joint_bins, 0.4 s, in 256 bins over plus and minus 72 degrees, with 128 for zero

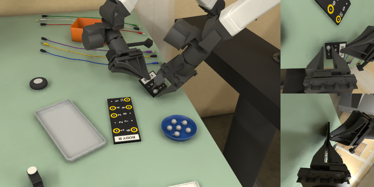R joints 12 53 74 50 30 -6, 448 -67 34, -16 85 -50, -25 45 86, 5. L joints 40 28 109 14 80 -107, 440 -5 24, 25 -45 -86, 44 -74 51, 26. Camera 776 644 563, -32 -73 -60, -93 38 3

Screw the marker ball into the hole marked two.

128 128 128 128 128 128 0 128 135 110 139 128 199 87
